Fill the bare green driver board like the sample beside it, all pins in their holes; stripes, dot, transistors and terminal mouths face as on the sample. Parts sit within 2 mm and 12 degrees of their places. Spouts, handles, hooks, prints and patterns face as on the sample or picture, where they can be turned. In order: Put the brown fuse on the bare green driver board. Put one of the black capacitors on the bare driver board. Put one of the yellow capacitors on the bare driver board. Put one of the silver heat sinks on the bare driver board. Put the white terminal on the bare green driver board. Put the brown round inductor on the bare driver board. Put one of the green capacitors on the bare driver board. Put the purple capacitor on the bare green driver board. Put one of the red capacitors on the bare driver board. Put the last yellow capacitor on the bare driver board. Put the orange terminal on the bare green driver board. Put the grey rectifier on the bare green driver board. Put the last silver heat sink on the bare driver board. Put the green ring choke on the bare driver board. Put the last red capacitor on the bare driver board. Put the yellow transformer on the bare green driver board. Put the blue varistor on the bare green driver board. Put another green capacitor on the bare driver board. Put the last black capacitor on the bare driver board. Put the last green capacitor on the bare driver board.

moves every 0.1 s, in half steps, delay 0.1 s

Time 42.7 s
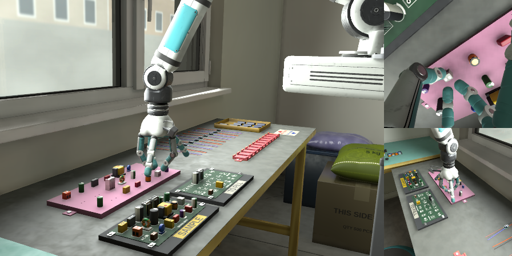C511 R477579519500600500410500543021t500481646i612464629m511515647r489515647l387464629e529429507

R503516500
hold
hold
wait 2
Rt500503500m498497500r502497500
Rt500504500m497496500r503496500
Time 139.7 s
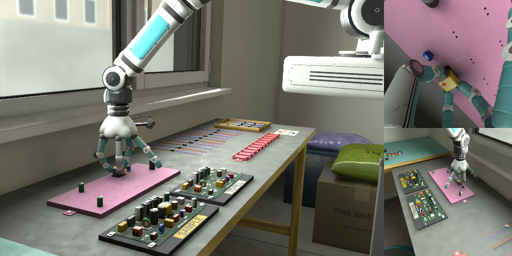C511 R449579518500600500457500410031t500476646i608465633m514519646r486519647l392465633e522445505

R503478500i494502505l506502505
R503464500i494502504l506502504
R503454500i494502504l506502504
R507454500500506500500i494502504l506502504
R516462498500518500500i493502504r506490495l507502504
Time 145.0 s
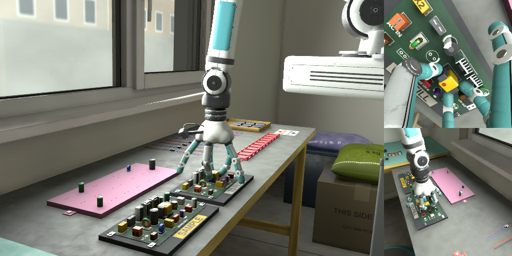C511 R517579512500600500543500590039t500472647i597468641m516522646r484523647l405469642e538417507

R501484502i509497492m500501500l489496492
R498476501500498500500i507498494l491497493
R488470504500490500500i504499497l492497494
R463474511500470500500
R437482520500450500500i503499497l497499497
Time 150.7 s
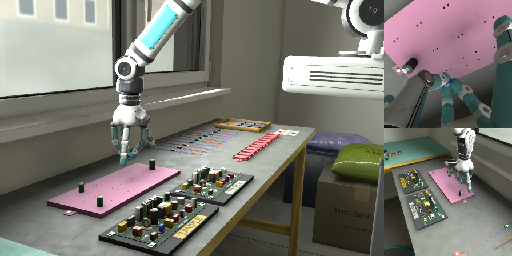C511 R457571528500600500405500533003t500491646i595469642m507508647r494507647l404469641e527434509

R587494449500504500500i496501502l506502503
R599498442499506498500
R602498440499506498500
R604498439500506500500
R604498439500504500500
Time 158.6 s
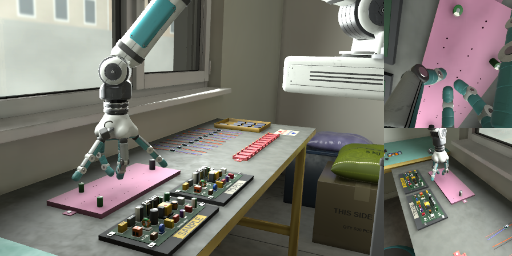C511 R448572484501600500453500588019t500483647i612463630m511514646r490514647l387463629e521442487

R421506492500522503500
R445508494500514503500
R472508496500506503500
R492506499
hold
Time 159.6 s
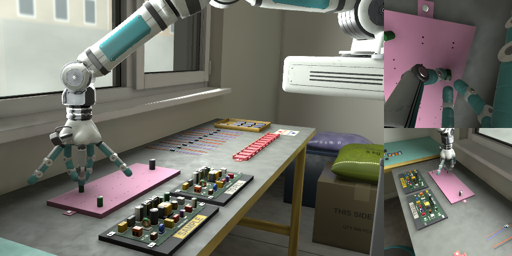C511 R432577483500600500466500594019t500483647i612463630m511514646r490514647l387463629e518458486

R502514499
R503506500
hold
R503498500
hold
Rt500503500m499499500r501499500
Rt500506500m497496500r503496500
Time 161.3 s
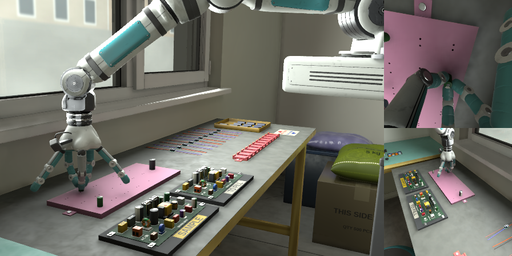C511 R432578483500600500467500594008t500489646i605466636m508510646r492510646l394466635e518459486

R506452501i496501503l506502504
R515456506l505502503
R531468517
R555482533l505502503
R578492546l506502503
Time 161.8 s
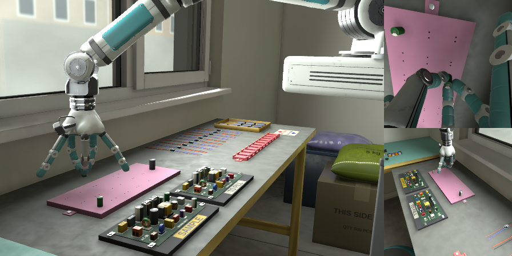C511 R436569485500600500466500594008t500489646i600467640m508510646r492510646l402468641e520445488

R597496555
R604498557l504501502
R606498560l504501502
R606498560
R606498560
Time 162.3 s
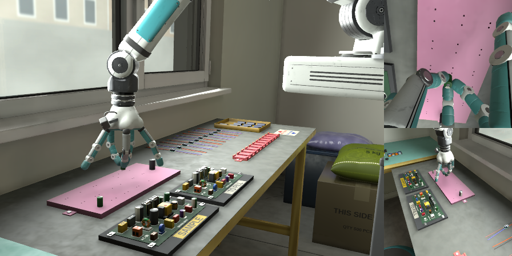C511 R461569500499600500466500594008t500489646i600467640m508510646r492510646l409471645e529427496

R605498559
R603498560
R604498561
R606498560
R605498559
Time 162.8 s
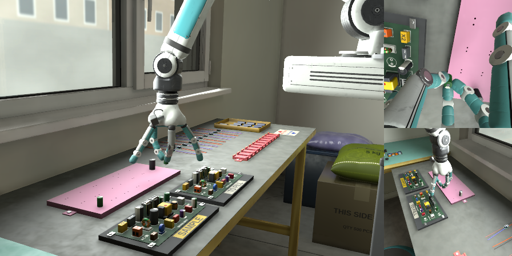C511 R489569516499600500466500594008t500489646i600467640m508510646r492510646l411471645e538416506

R603498560500498500500
R599500558
R585508549
R565518536
R539528521
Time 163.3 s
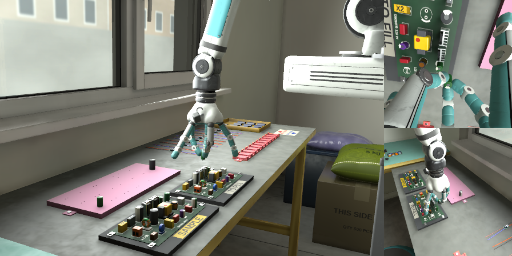C511 R513570531499600499466500594008t500489646i600467640m508510646r492510646l411471645e546412518

R519536508
R507532502
R503524500
hold
R502502499
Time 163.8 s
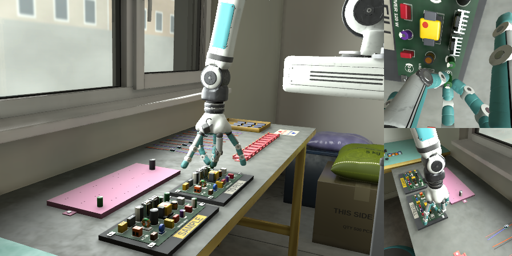C511 R517578533500600500466500594008t500489646i600467640m508510646r492510646l411471645e542417521

hold
hold
R503500500
R504500502500498500500
R504500505
hold
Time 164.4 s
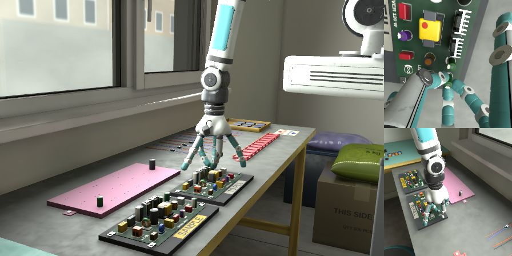C511 R517578533500600500465500594008t500489646i600467640m508510646r492510646l411471645e542418521

R503502500
R502504499m493492495r508490493
R502508499
R503506500
hold
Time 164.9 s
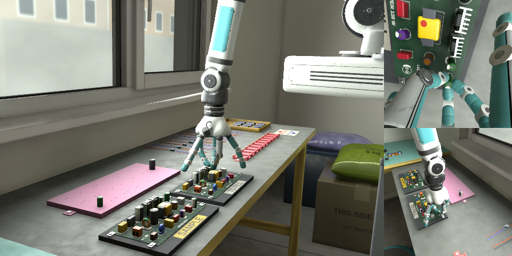C511 R517580533500600500465500594008t500489646i600467640m508510646r493510646l411471645e541419521

R503500500
hold
Rt500511493r507491493
Rt500506497m497496497r504495497
Rt500499500m500500501r500500501
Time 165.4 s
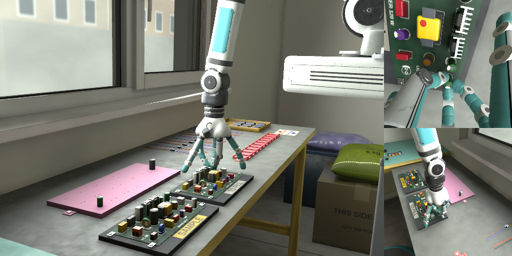C511 R517580533500600500465500594008t500489646i600467640m508510646r493510646l411471645e541419521

Rm500501500r500501500
Rm500501500r500501500
Rt500500499m501501499r499501499
Rt500499500m501502500r499501500
Rt500494500i502500499m503505500r497505500l497499499
Rt500492500i506498495m503505500r496505500l487496493
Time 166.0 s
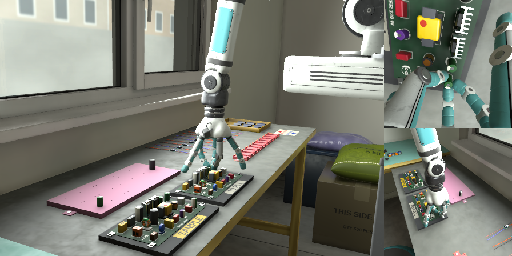C511 R517580533500600500465500594015t500485647i600467640m509513646r491513647l410471645e541419521

Rt500495500i508497493m502503500r497503500l487496492
Rt500498500i506498495r499501500l488496492
R503492500i506498495l490497492
R503486500l490497492
R500476500500498500500i504499497
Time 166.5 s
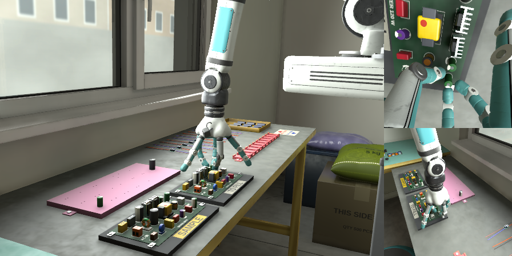C511 R517579533500600500465500594023t500480647i605466636m511516646r488516646l392465633e542418521

R497468500i508498493l495498496
R481466502500490500500i508498493
R458474504500478500500i506498494
R431484505500466500500
R411492505500456500500i503499497
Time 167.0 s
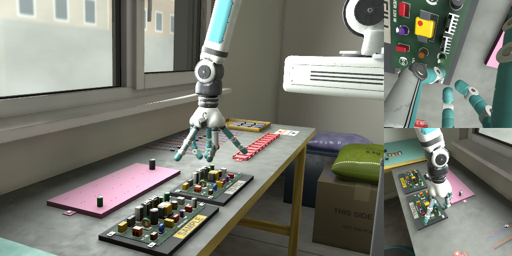C511 R508572534500600500451500587023t500480647i610464632m511516646r488516646l388463630e543415518

R399496506500450500500
R396498509500450500500
R398500507500450500500
R402500507500452503500
R418500505500458503500
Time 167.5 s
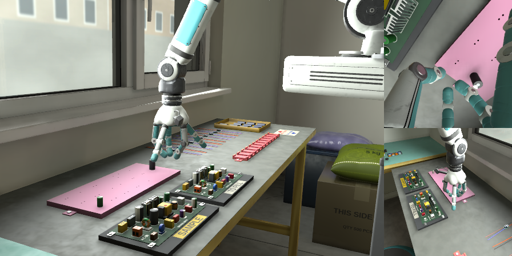C511 R480573535500600500417500556023t500480647i611464631m511516646r488516646l388464630e534425516

R441502505501470502500
R467502503501482502500
R487502500
R498500501
hold
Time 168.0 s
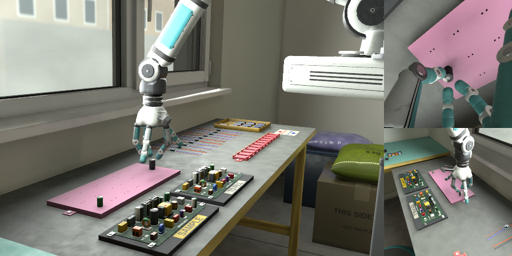C511 R471574536500600500410500543023t500480647i611464631m511516646r488516646l388464630e531430515

hold
hold
R503506500
R503514500
R503516500
R502512499
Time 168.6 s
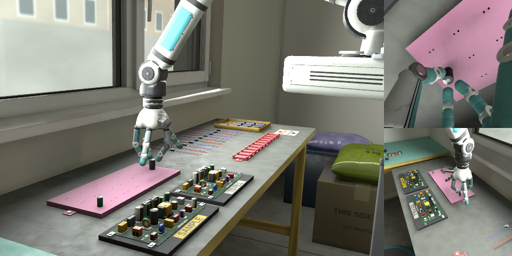C511 R471576536500600500410500543023t500480647i611464631m511516646r488516646l388464630e530432516

R502506499
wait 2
Rt500502500i502499498m499499500r501499500
Rt500505500m497496500r503496500
Rt500505500
Rt500505500m497496500r503496500
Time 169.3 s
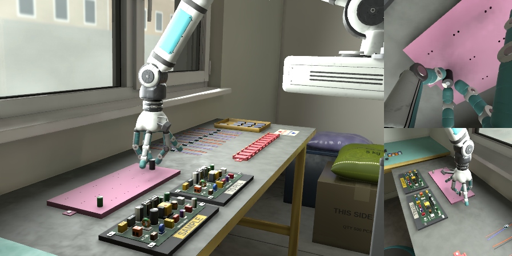C511 R471577536500600500410500543018t500483647i612463630m510514647r490514647l388464630e530433516

Rt500501500m497496500
Rt500504498i499500500m498497498r503496498
Rt500509494i497501503m495494495r505493495l503501502
Rt500514492i494502505m494491493r507491493l506502505
R503496500i494502505l507503506
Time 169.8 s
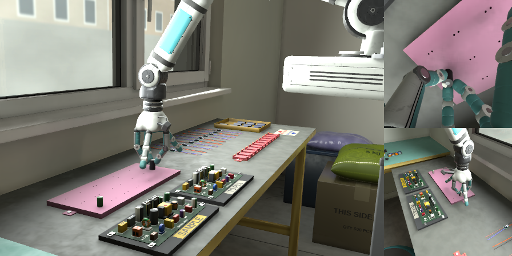C511 R471577536500600500410500543013t500486646i609465633m508512646r491512646l393465634e530433516

R503486500t500512493i493502505l505502504
R503474500i494502505l503501502
R503462500i494502504
R504454499i494502504
R514458489i497501502l498499499
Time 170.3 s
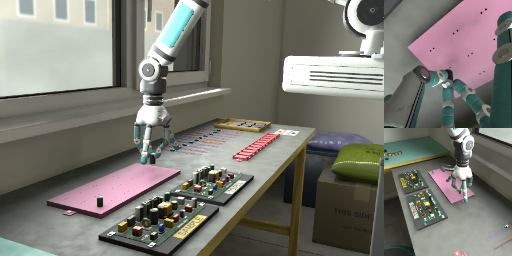C511 R471570536499600500410499543013t500486646i599468640m509511646r491512646l403469642e532428515

R529468478i496502502
R553482457
R578492438
R596496425499500498500i496501502r506491494
R601498418i495501502
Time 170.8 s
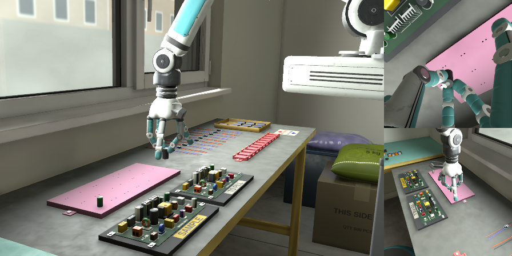C511 R487566523500600500410500543013t500486646i594470643m509511646r491512646l400468640e538416508

R601498418
R599500422
R585508433
R566518448
R540530470
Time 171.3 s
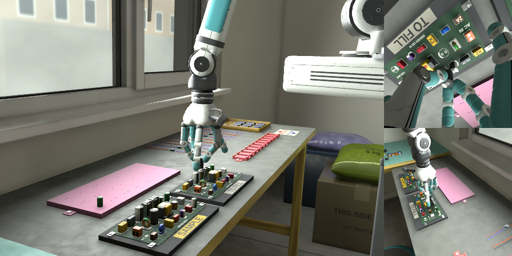C511 R510568504500600500410500543013t500486646i590471645m509511646r491512646l400467640e543409499

R519536488
R508534497
R503524500
R503512500
hold
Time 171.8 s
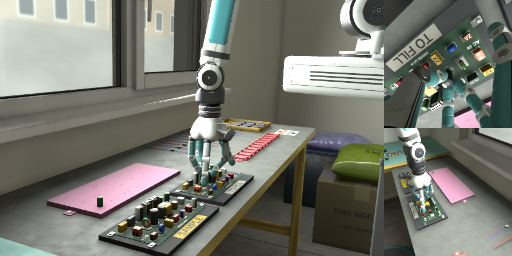C511 R512576503500600500410500543013t500486646i590471645m509511646r491512646l400467640e538414499

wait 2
R502498499
R499498496
R499500496
R502502499i499500501m493492494l501500500
R503504500
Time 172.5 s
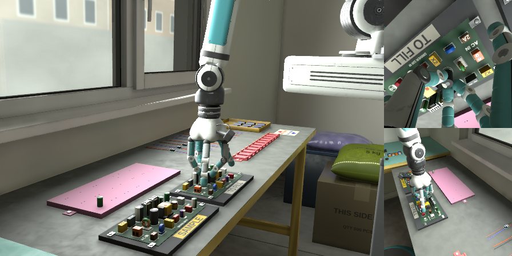C511 R512576502500600500410500543013t500486646i590471645m509511646r491512646l400468640e537415499

R503506500l502501501
R503508500l504502503
Rl505502503
hold
Rl501500500
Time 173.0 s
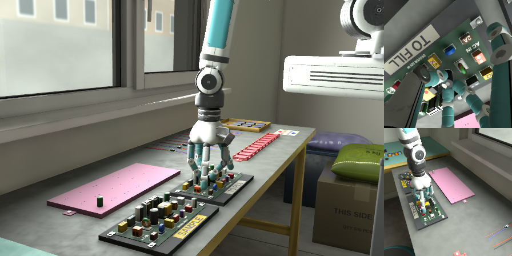C511 R512578502500600500410500543013t500486646i589471646m508512646r491512646l405469643e536416499

Rl501500500
Rt500508495m496494496r504494496
Rt500502499m499498499r501498499
Rt500499500m500501500r500501500
Rm500501500l499500500
Rm500501500r500501500
Rt500499500m501501500r499501500
Rt500497500m502502500r498502500
Rr498502500
Ri504499498l497499498
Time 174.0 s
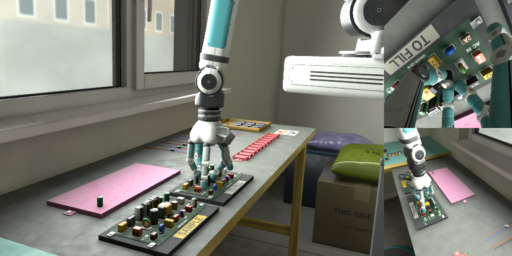C511 R512578502500600500410500543019t500482646i589471646m510514646r489514646l406470643e536416499

Rt500499500i513496492m501501500l489496493
Rt500499500i515495491m501501500l486495490
R502492499i515495490l487496490
R500486500i512496491l492497493
R499480498501498502500i509498493l493498494
